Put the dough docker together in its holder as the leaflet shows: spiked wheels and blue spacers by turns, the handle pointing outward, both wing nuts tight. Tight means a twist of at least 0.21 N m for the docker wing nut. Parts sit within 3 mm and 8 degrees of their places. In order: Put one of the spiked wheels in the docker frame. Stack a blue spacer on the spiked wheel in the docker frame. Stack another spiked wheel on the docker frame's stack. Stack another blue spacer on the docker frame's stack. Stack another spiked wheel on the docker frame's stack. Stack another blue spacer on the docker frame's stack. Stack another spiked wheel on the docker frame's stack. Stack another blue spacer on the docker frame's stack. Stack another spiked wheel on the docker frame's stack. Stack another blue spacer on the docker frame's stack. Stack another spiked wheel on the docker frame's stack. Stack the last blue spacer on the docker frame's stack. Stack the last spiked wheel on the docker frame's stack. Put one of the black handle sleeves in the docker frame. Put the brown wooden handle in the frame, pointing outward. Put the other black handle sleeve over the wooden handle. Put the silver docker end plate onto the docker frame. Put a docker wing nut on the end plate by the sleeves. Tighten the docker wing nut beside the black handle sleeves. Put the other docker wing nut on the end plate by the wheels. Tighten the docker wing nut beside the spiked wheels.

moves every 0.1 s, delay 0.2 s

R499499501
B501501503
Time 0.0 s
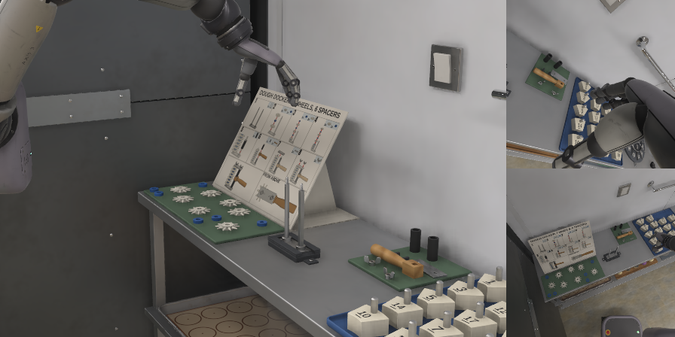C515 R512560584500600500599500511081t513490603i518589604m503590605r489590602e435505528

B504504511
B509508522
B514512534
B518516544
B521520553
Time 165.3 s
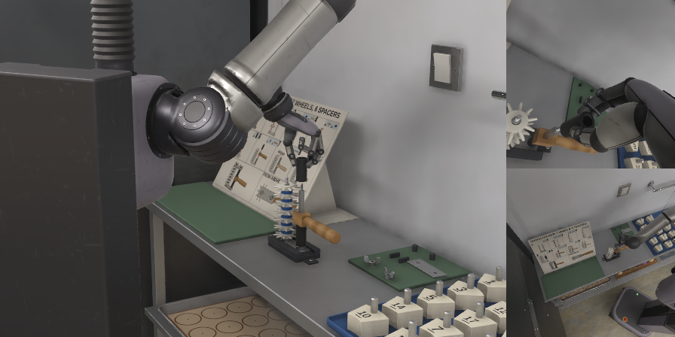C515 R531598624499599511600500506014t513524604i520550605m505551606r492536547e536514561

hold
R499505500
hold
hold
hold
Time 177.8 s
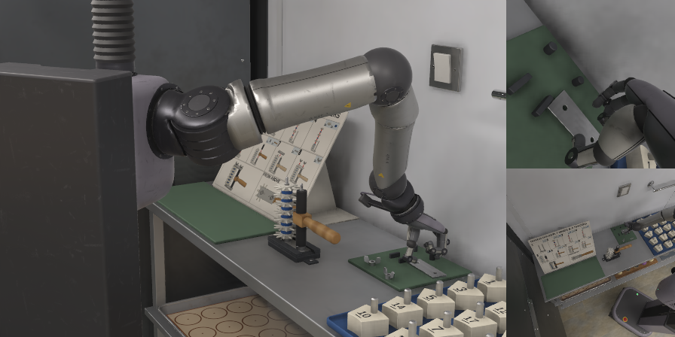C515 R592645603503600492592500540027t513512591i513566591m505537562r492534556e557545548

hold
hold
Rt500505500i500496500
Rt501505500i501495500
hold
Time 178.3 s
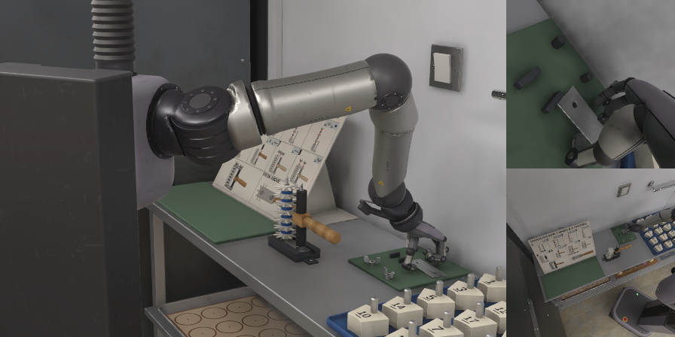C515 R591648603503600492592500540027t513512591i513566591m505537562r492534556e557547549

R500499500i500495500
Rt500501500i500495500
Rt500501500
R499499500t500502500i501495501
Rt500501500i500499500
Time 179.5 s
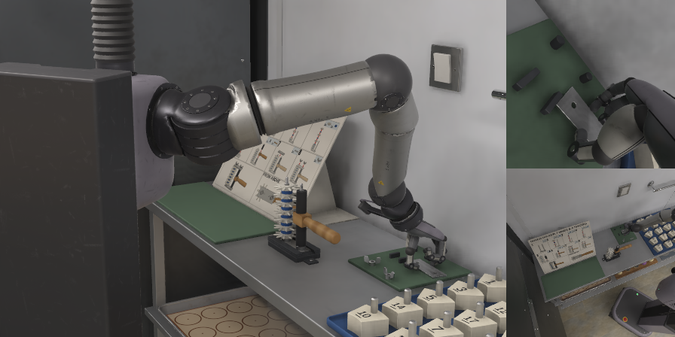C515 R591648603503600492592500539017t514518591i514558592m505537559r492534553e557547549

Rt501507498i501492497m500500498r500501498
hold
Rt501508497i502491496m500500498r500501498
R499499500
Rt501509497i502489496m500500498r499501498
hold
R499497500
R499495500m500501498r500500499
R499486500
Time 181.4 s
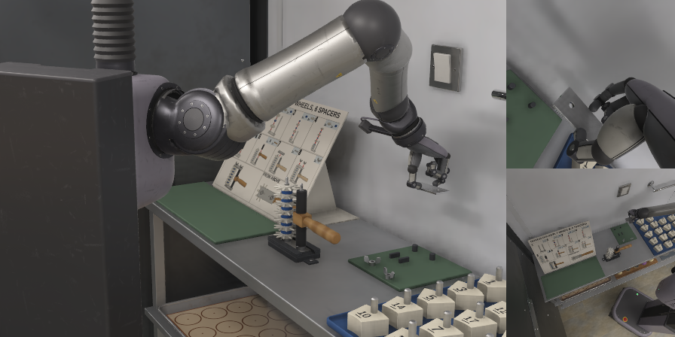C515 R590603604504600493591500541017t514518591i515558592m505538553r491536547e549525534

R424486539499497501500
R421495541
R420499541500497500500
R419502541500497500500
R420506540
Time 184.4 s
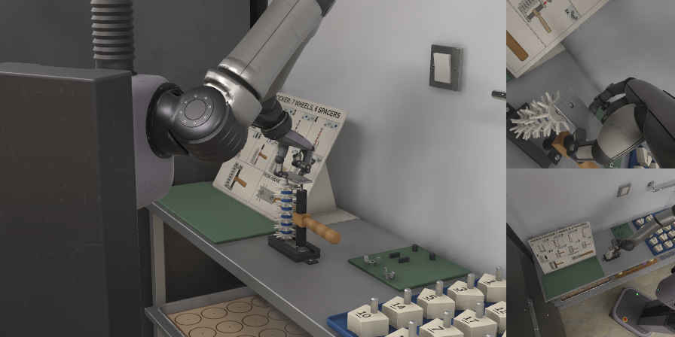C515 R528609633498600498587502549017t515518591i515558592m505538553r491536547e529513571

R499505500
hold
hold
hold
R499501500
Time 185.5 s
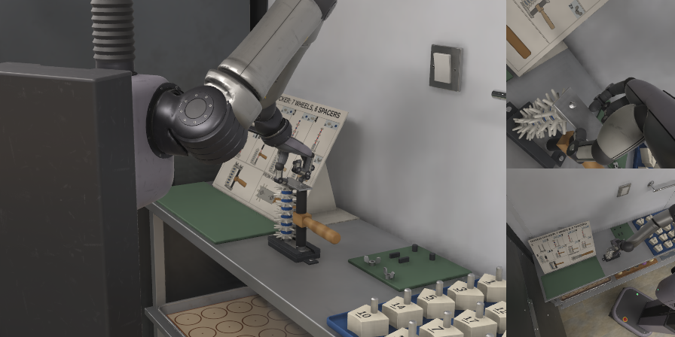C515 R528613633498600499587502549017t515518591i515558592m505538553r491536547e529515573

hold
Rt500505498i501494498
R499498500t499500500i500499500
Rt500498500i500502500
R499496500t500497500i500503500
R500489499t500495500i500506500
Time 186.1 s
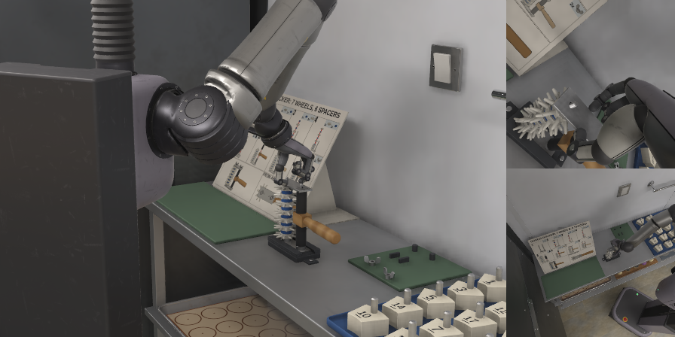C515 R528613633498600499587502549017t514518591i515558592m505538553r491536547e529515573

R504481496500498499500t499498499i499505499m500499504r500499504
R519481487498490497500m500498506
R536488476496480495500m500499506r500499504
R551506466494471493500m500500505r500499504
R558525461494466492500m500501504r500499504
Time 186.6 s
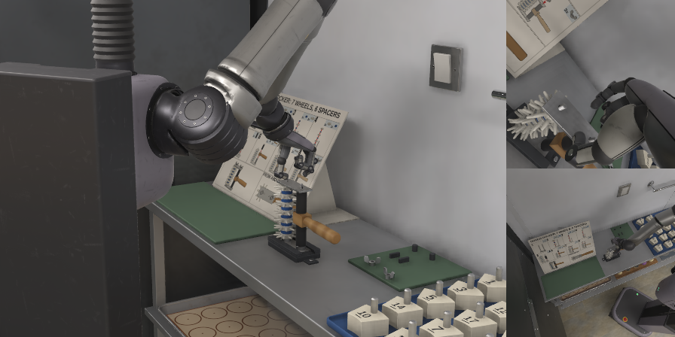C515 R529609632499600498586501552023t514514591i514564591m505536556r491535550e530513569

R557544461494465491500e541531459
R553556463495465491500e543544463
R548563465496466490500m500500501r500500501e542554464
R545564467497468490500e537558463
R534557473498476492500
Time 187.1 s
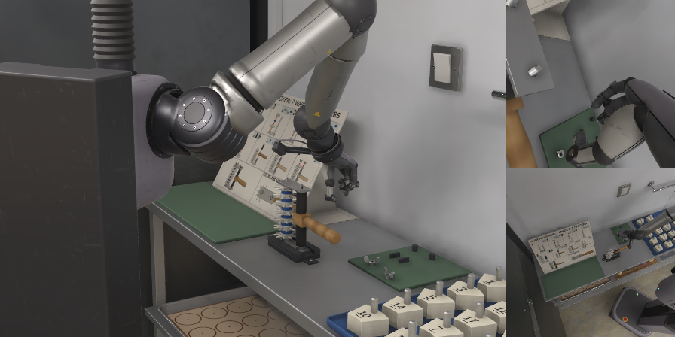C515 R553619617512599493555499584023t513515590i514564591m505537562r491534555e545520551

R523546481499485495500
R511529489
R504513496500497498500
hold
R500500500
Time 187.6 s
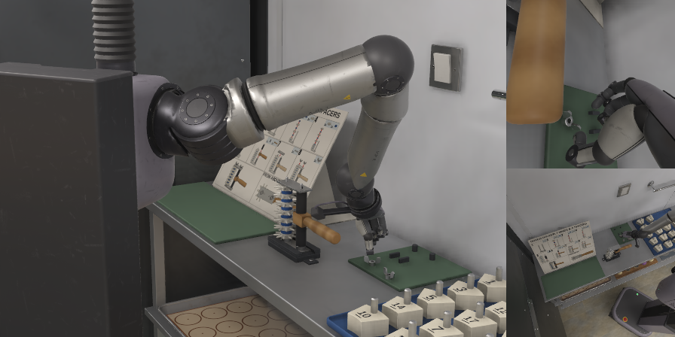C515 R567641607523597496526498597023t513515590i514564591m505537562r491534555e556540540

hold
hold
hold
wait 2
R499502502500501500500t500505500i500495500
R498505503500502500500
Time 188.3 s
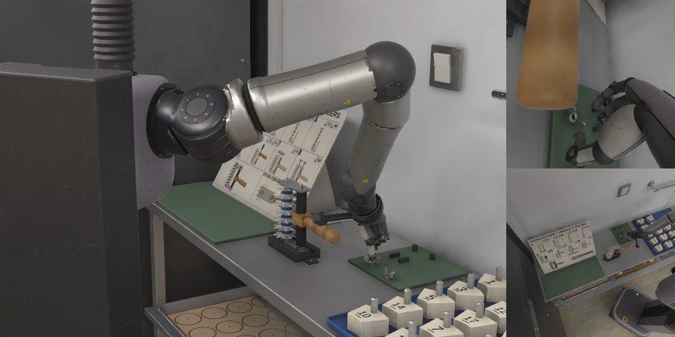C515 R567642607524597496525497597023t513515590i514564591m505537562r491534555e556541540

R498507503500503500500i500495500
R498508502500503500500t501503500i501496500
R499508502
R499509501t501502500i500498500
R499509500t500499500
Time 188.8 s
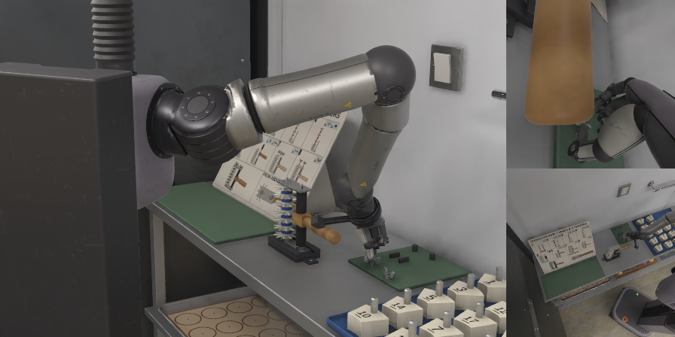C515 R567645608524597496528497596015t514520591i514558591m505537562r491534555e557543542

R499509500t500502499i500496499m500500499r500500499
Rt500499500i500499500m501500500r501500500
Rt500504499i500496499m500500499r500500499
Rt500500501i500502501m500500501r500500501
hold
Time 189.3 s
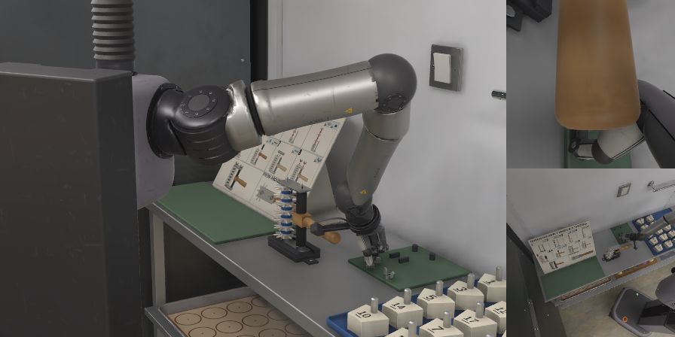C515 R567648608524597496528497596012t514522590i515555591m505537562r491534555e557546543

hold
Rt500503500i500496500
Rt500505500
Ri500495500
Ri500495500
Ri500495500
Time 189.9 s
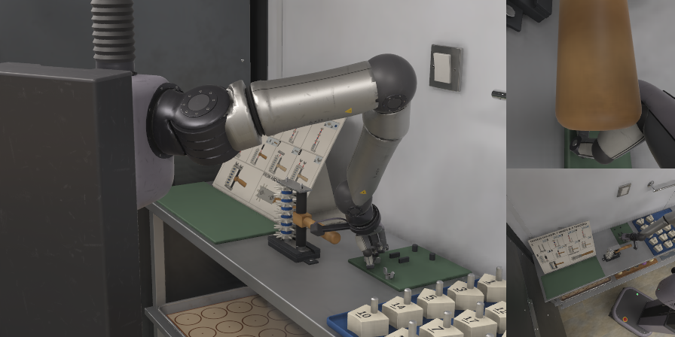C515 R567648608524597496528497596008t514525591i515553592m505537563r491534556e558546543

Rt500497500i500499500
Rt500500498i500498498m500500498r500500498
Rt501501498m500500497
Rt501503499i501497499r500500497
Ri500498500m500500497
Rt500501500m500500497r500500498
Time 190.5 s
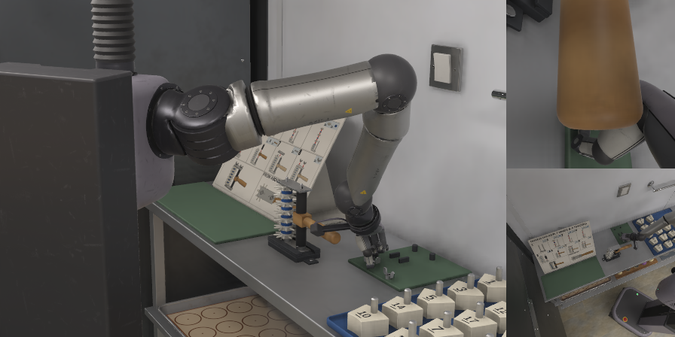C515 R567648608524597496528497596005t514526590i515550591m505537561r491534554e558546543

Rt500502500r500500498
Ri501498499r500501498
hold
hold
Rt500501500i500499500
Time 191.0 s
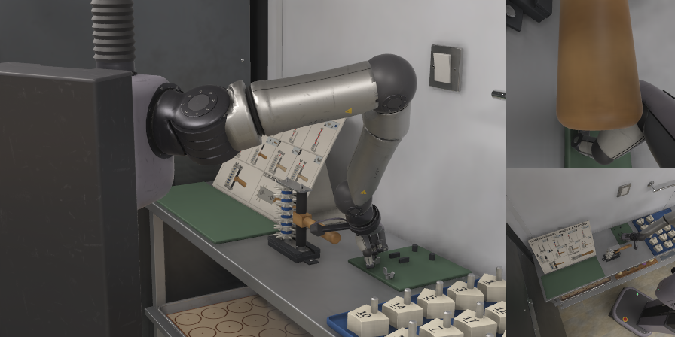C515 R567648608524597496528497596004t515526590i515549591m505537557r491534551e558546543

Rt500499500i499500500r500499500
Rt500498500i499502500
Rt500497500i499503500
Rt500496501i500504500
Rt500496500i500504500
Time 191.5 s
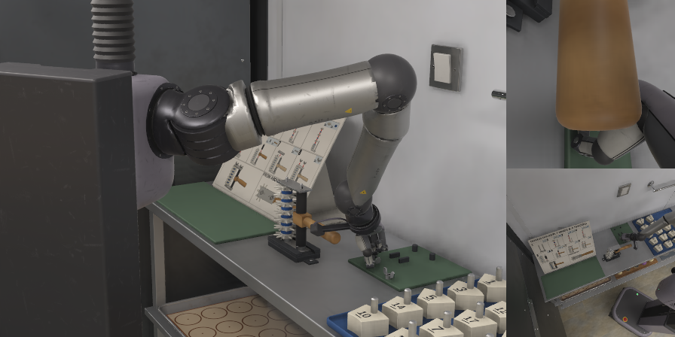C515 R567648608524597496528497596006t515525590i515550591m505537557r491534551e558546543

Rt500496500
hold
Rt500499500
hold
hold
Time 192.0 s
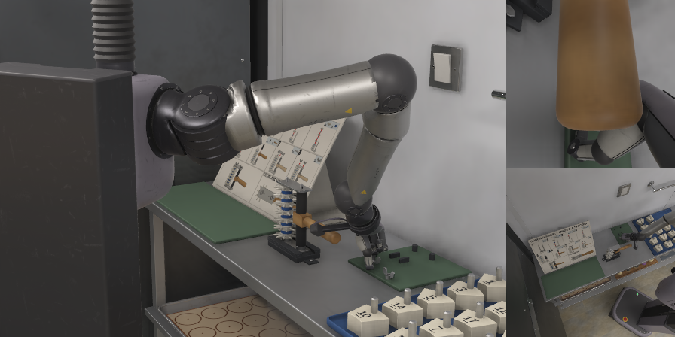C515 R567648608524597496528497596013t514520590i515555591m505537557r491534551e558546543

R499494500
R499488500
R499482500t500502500i499502500m500500502r500500502
R499482500m500500503r500500503e496485495
R499486500m500500504r500500504e497490496
Rm500500503e499496496
Rm500500502
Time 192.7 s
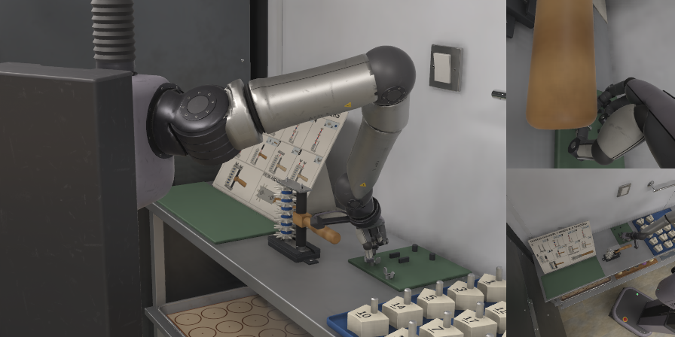C515 R567644608524597496528497596012t514522590i514556591m505537559r491534552e557542542

Rr500500501
hold
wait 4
R500506500500501500500
R500512500500502500500
R500517499
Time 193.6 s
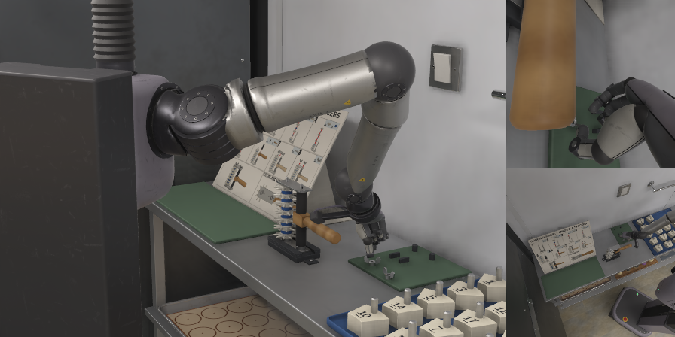C515 R567642608524597496528497596012t514522590i514557591m505536562r491534555e556541541

R499517499
R499512499500501500500
hold
hold
hold
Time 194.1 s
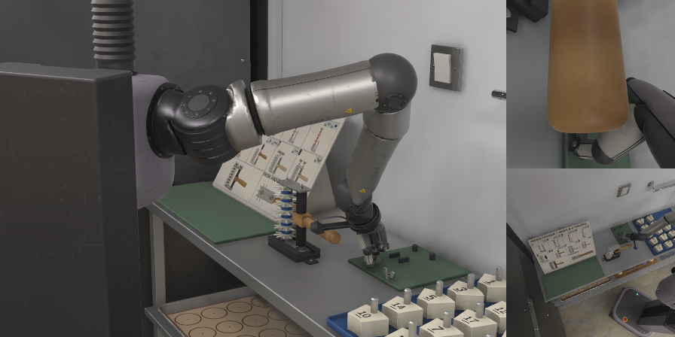C515 R567648608524597495530497595012t514522590i514557591m505536562r491534555e558546542

hold
Rt500505500i500495500
hold
hold
Ri500495500
hold
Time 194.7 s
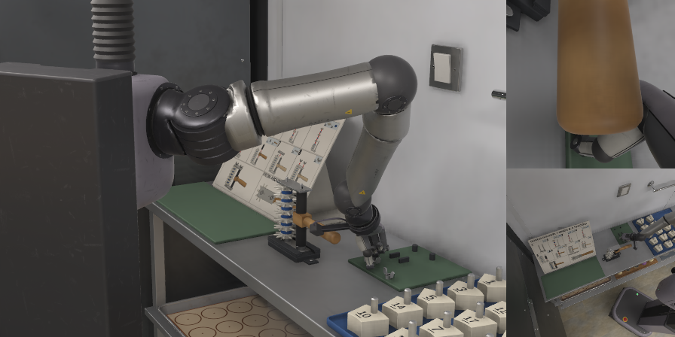C515 R567648608524597495530497595006t514526590i515553591m505536562r491534555e558546542

Ri500500501
Rt500499499i500499499
Rt500501499i500498499m500500498r500500497
Rt501502499i501497499m500500497
hold
Ri500498500m500500497r500500498
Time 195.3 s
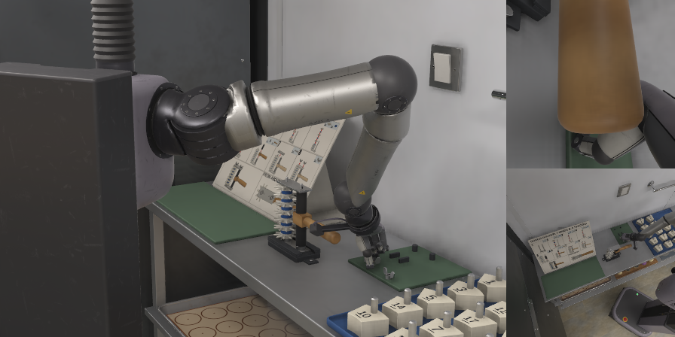C515 R567648608524597495530497595005t514526590i515550591m505537561r491534554e558546542

hold
Rr500501498
hold
hold
Rt500501500i500499500r500499501
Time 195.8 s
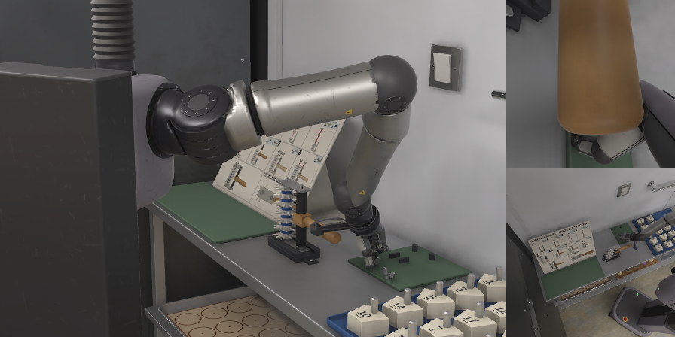C515 R567648608524597495530497595004t515527590i515550591m505537557r491535551e558546542

Rt500499500i500501500
Rt500497500i500502500
Rt500496500i500504500
Rt499496500i499504500
Rt499496500i499504500
Ri499503500
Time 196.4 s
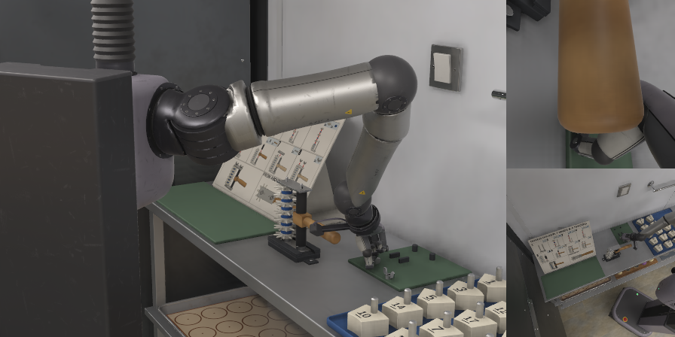C515 R567648608524597495530497595007t515524590i515551591m505537557r491534551e558546542

Rt500499500
Ri500502500
hold
Ri500500501
Rt500500501i500501501m500500505r500500504
Rt500502500i500498500m500500504r500500503
Rt500501500i500501500m500500504r500500503
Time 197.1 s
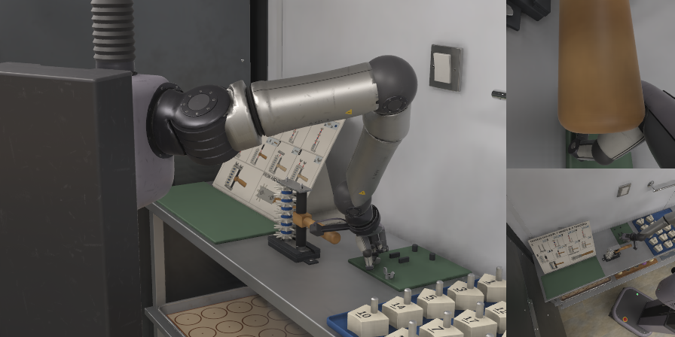C515 R567648608524597495530497595013t514521590i515556591m505537557r491534552e558546542

R499497501t500501500
R499491501
R499485501
R499481501
R499483500
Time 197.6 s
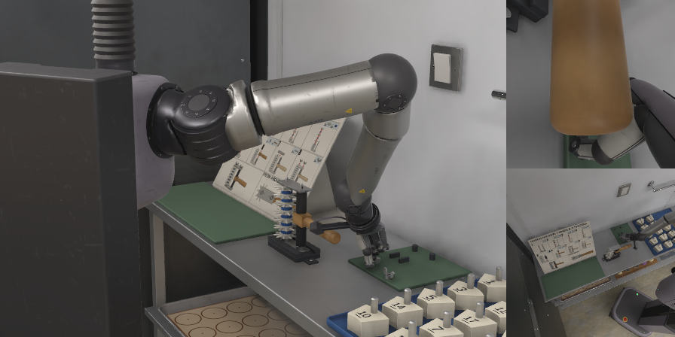C515 R567647608524597495530497595012t514522590i515557591m505536562r491534555e557546542

hold
hold
hold
hold
R499506500
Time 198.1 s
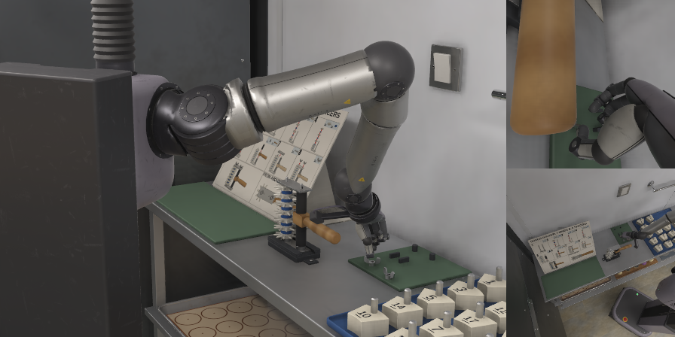C515 R567642608524597495530497595012t514522590i515557591m505536562r491534555e556541541

R499512500
R500517500
R500516500e504517501
R500511500e503513499
hold
hold
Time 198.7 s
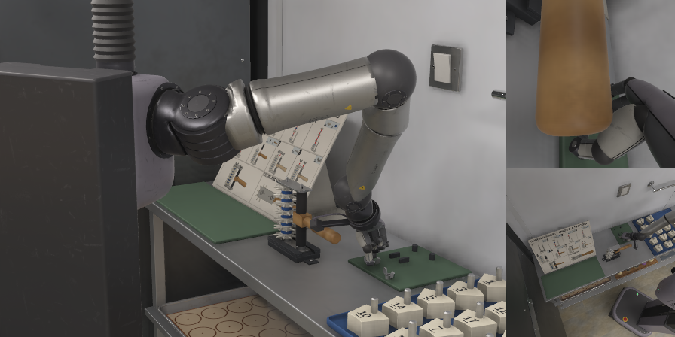C515 R567647608524597495530498595012t514522590i515557591m505536562r491534555e557545542

R499500500
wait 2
Rt500505500i500496500
hold
Ri500496500
Ri500496500
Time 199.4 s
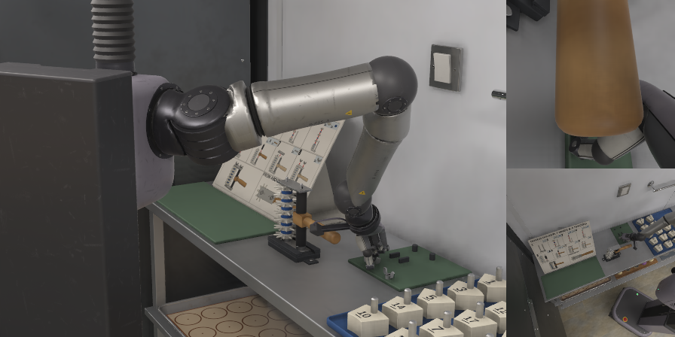C515 R567648608524597495530497595011t514523590i515556591m505536562r491534555e558547542

Ri500496500
Rt500498500i500496500
Ri500499500
Rt500501499i500499499m500500498r500500498
Rt501502499m500500497
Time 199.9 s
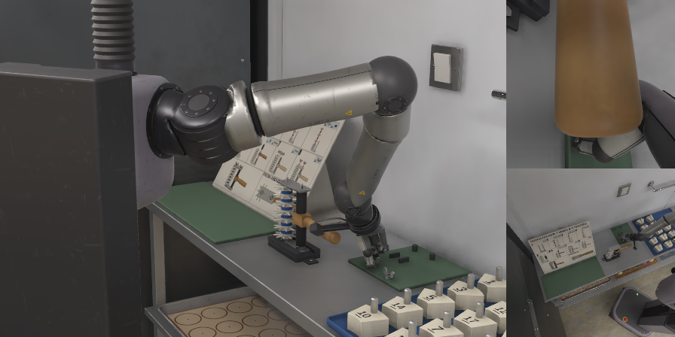C515 R567648608524597495530497595005t514527590i515551591m505536562r491534555e558547542

Rt501503499i501497499r500500497
Rm500500497
Rm500500497r500500498
Rr500501498
Ri500498500
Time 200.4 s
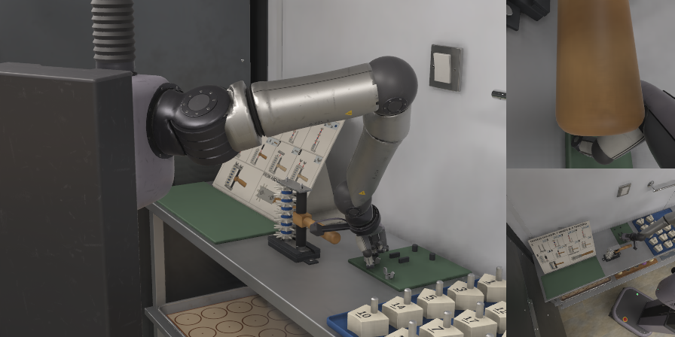C515 R567648608524597495530497595004t515527590i515550591m505536559r491534553e558547542

R499498500
R498489501500499500500
R495477502500496500500t500503499
R485460508500486500500t500502500
R474448513500474500500
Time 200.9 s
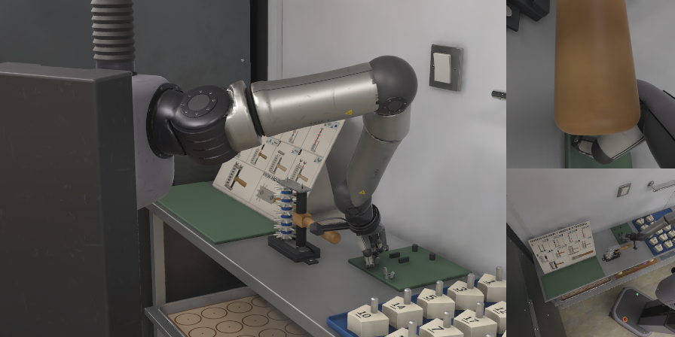C515 R567648608524597495530497595004t515527590i515550592m505536557r491535550e558546542

R466439517500465500500i500497499
R462435518500460500500
R459435519500457500500
R456438521499455500500
R451451525499452499500t500503499
